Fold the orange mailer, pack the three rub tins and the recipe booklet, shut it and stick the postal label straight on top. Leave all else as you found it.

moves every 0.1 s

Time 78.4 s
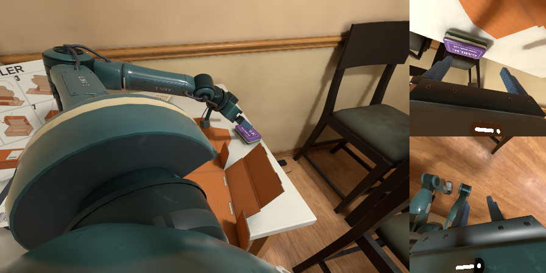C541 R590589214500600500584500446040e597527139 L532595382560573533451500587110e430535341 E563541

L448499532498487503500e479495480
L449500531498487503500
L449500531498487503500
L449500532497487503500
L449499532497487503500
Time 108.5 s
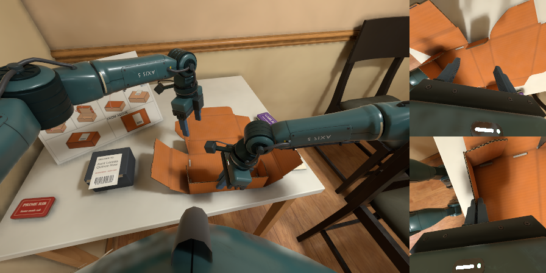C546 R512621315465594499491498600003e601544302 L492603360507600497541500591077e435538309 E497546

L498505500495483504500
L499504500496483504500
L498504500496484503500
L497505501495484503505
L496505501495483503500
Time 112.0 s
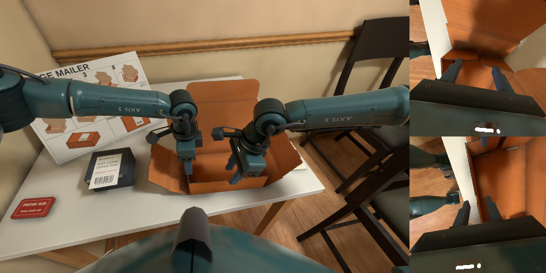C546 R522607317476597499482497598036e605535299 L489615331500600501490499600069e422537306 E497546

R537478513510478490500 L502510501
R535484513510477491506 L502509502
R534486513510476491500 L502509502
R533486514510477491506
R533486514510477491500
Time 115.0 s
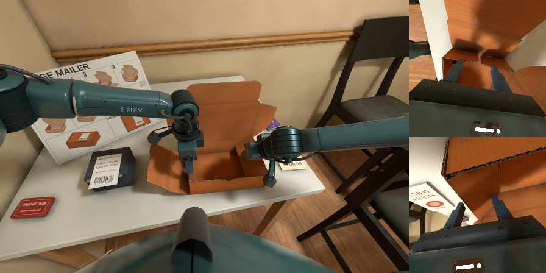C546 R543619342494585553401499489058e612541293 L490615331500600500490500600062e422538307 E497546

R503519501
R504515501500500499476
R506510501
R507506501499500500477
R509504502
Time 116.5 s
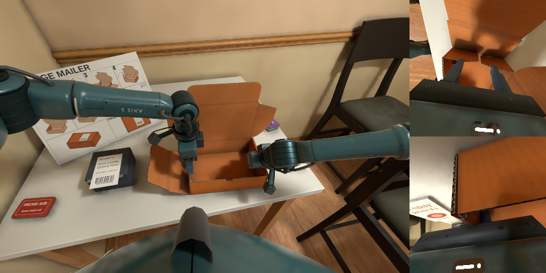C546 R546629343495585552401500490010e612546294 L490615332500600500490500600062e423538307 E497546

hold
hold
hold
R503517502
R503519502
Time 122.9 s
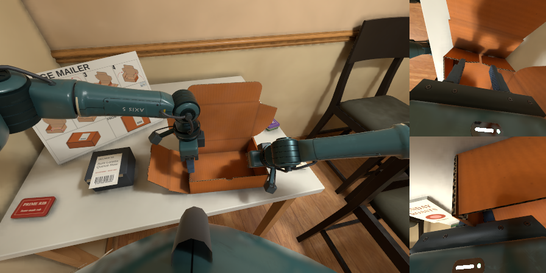C546 R546628343492586551401498488015e612545294 L491615332500600500490500599056e423538307 E497546

hold
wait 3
R499517501502500500497
R499519501
hold
hold
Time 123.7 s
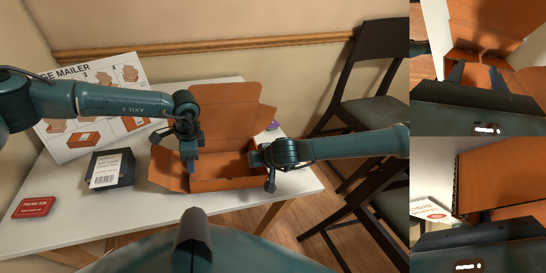C546 R546629343494586551401499489009e612545294 L491615332500600500490500599055e423538307 E497546

R500515503 L498509502500500500503
R502510504502500500495 L496509502
R502506504
R502503505
hold
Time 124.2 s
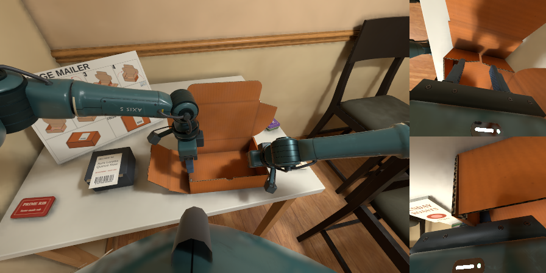C546 R546628343494586551401499489009e612545293 L490615331501600500490500599057e422538307 E497546

hold
R502503503
hold
hold
R502507503
R503511503
hold
R503512503
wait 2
R506516503503500497500
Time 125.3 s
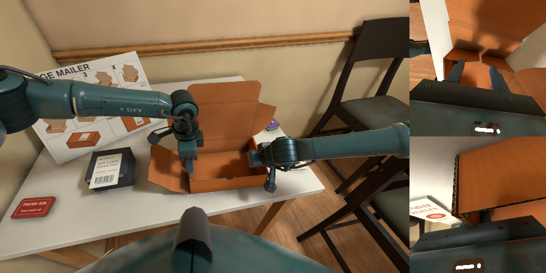C546 R546629343494586551401499489009e612545294 L490615332501600500490500599057e422538307 E497546

R509519504503500495510
R509520504503501495504
hold
R507520504
hold
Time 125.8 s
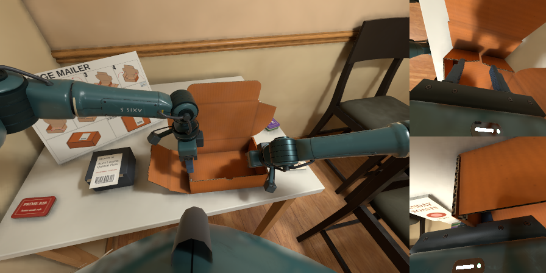C545 R547629344496586551401502488014e611545295 L490615332501600501490499599057e422538307 E497546

hold
R508522504
R508523504
R509524504
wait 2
R506516503503501500500 L498507502499500501505
R503508503503501502500 L496503501499500501507
R501502503 L494498501
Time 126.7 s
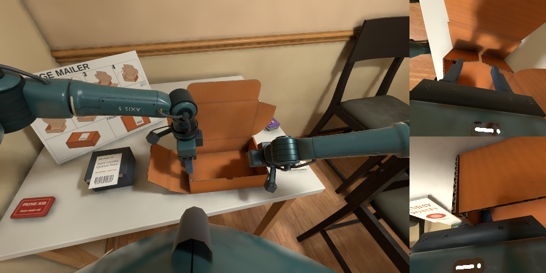C546 R546628343494586550401500489013e612545293 L489614331501600500489500599064e421538306 E497546

R501498503504501500500 L494490501
R500498503 L498478504
L500473505
L501482504
hold
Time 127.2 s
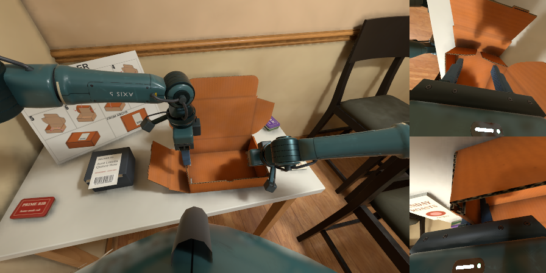C546 R546627343494585552401500489013e612545293 L488605332500600500490500599064e420533305 E497546

hold
hold
R501503501500500500495
R501505502
R502509502
R502513501
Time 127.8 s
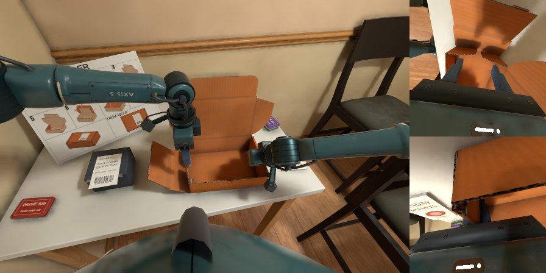C546 R546627344494585553401500489009e612545293 L488605333500600500490500599064e420533306 E497546

R503517501500501500500
R503520501
R503520501
hold
hold
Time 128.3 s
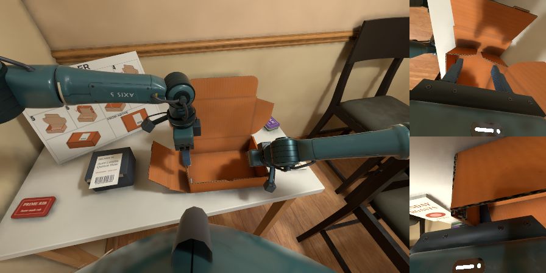C546 R546628344494585552401500489010e612546294 L488605333500600500490500599064e420533306 E497546

hold
R505520502501501498500
R507521502502501497505
R507521502
L501501502
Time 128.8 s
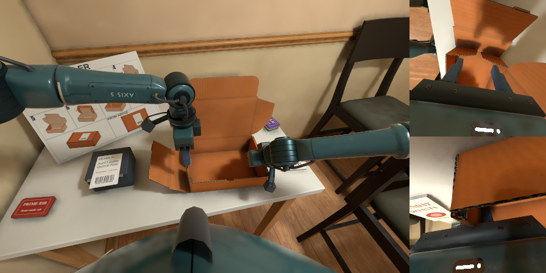C546 R547629344496586551401501489015e612546294 L488605333500600500490500599064e420533306 E497546

hold
R506520503
R506520503503500499497
hold
hold
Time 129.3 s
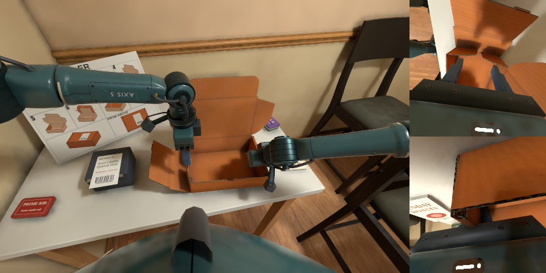C546 R547629344496586550401501489012e612546294 L488605333500600500490500599064e420533306 E497546

hold
hold
R504515504504501501497 L495498502502510502496
R503510504504501502500 L490493502505521503491
R503507504 L488491503506525504500e490486495
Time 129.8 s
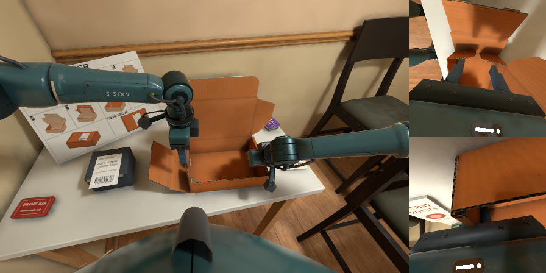C546 R546629344495586550401500489010e612545294 L487604333499600503500497600058e418531305 E497546

R502505504 L488491502506525504495
R502505504503501500497 L488491502506525504500
L487492501505525504494
L485493501505525504500
L483494502505525504494
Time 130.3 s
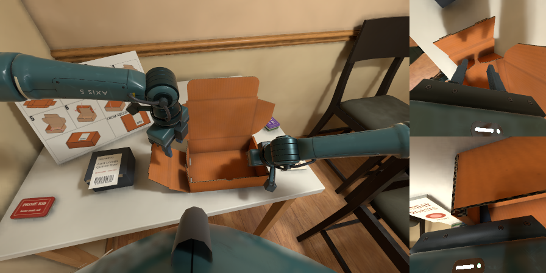C546 R546628344494586550401499489009e612545293 L478598333497599517551487585044e411526301 E497546

L482496502504524505500
L480497502503525506492
L476499503503525506500
L473501503502525506493
L472502503502525507500
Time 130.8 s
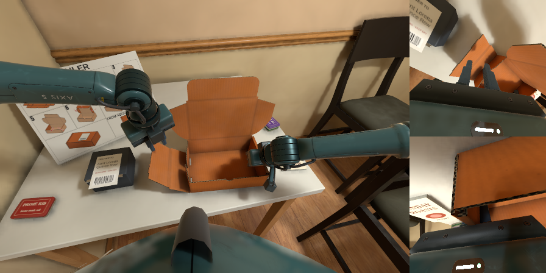C546 R546629344494586550401499489009e612545293 L468596334497597524582489555026e400525294 E497546

L472502503502525508492
L473505502502524508500e481498484
L474510503502523507497e482500484
Re499501501 L482519502503516505500
L492527501504507503500
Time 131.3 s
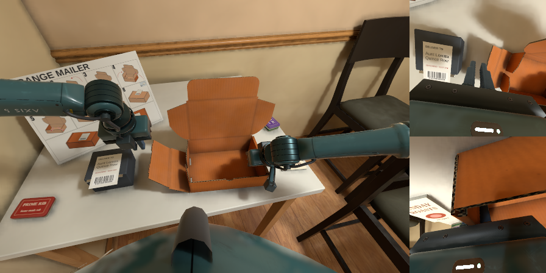C546 R546629344494586550401499490009e612545293 L453601335497595531599500512012e390526287 E497546

L499526501503502501500
L502520501503500500512
L509510502505500500500
L517499502507500501523
L519489502508499501500
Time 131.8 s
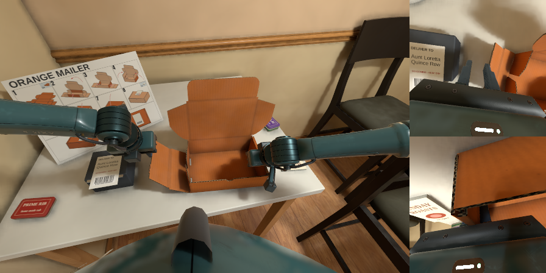C546 R547629344494586550401499490009e612545294 L456609335496592539599500510032e393530290 E497546

L519484502507500501525
L522483503507500501500
L526487503506500501517
L530497504505500501500
L532505505505500500503
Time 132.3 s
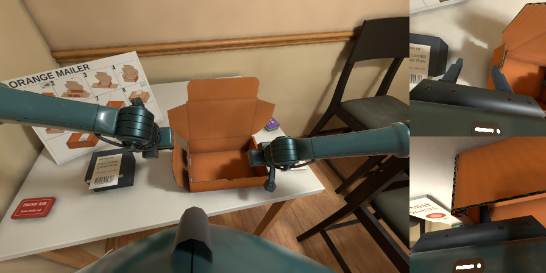C546 R546629344494586550401499490009e612545294 L467602336495587550599500510065e402528297 E497546

L535510504
L535514504500500500503
L529514504
L521516503
L512519502
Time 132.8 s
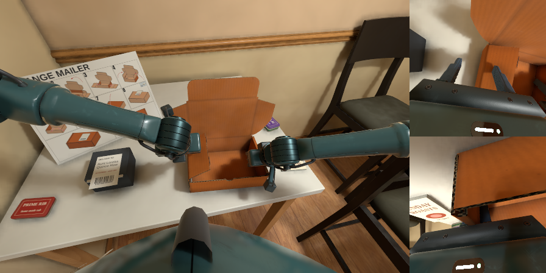C546 R546629344494586550401499490009e612545294 L483607338494585553599500511070e418534305 E497546

L507520501
L503515501
hold
hold
hold
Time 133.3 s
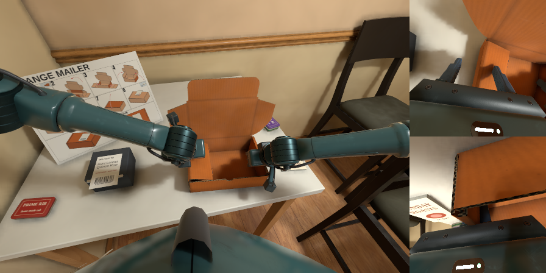C546 R546629344494586550401499490009e612545294 L486613338495585553599499511071e420537306 E497546

L507508501500500501493
L514515502500500501487
R502506502503500500500 L513519502
L508520502499500500488
L503519501
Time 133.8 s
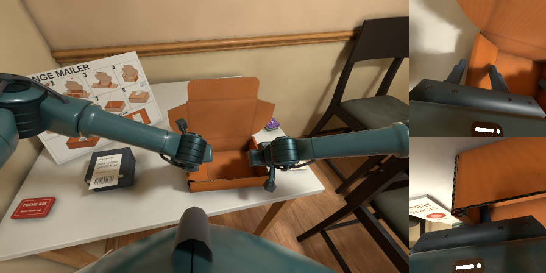C546 R546629344494586551401499490009e612545293 L492620339495584553599500511050e426542307 E497546

L499517501499501501488
L497512501
L497508501500500500483
L496506500
L495504500500500500490
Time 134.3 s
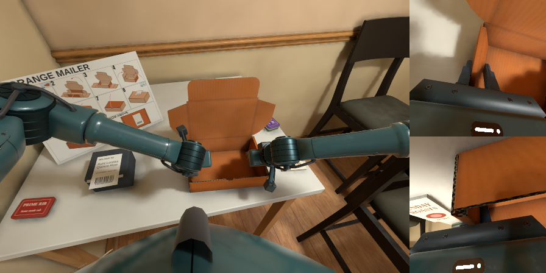C546 R547629344494586551401499490009e612545294 L491625339495585553599500510026e426545307 E497546

L494504500499500501490
L493506500499499501490
L493509500499499502490
L493513500499499502490e504501501
L493518500498499503490e505504501
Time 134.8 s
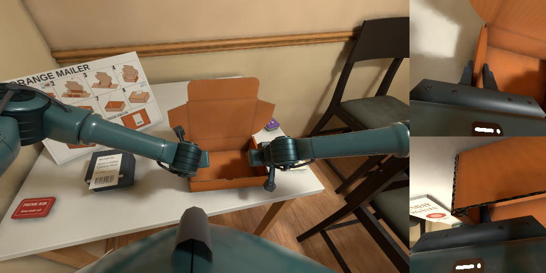C546 R546629344494586551401499490009e611545294 L490625339497584554600497509022e424544307 E497546

L493522500498499503490e504511500
L493526500
L492528499
L492526499496499503490
L492522499496499503490
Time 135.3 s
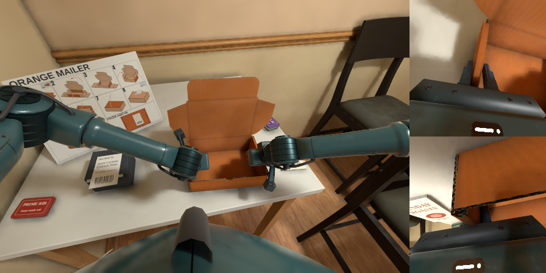C546 R546629344494586551401499490009e611545294 L490627339498583556600497509022e425546307 E497546

L492520499496499503490
L492519499496499503490
L492519499497499504490
hold
L493519499497499503500
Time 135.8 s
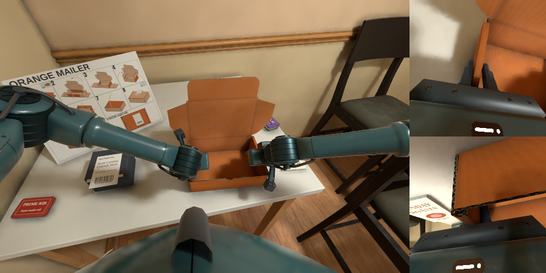C546 R546629344494586551401499490009e611545294 L490627339497583555600497509021e425546307 E497546

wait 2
L494513499
L495507499
R502506502 L496504499
L496500499498499503490
L496500499499499503491
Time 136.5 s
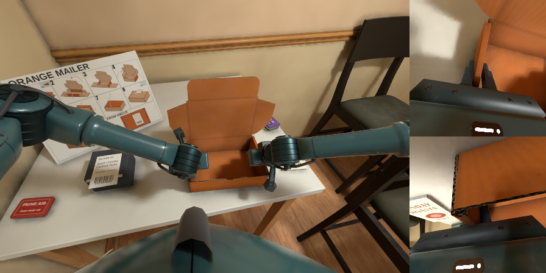C546 R546628344494586551401499489009e612545293 L489627338496585553599498510016e425545307 E497546

L498500501499500502492
L499500501500500502494
L500500501500500501495
L500500501500500500495
L500500501500500500495
hold
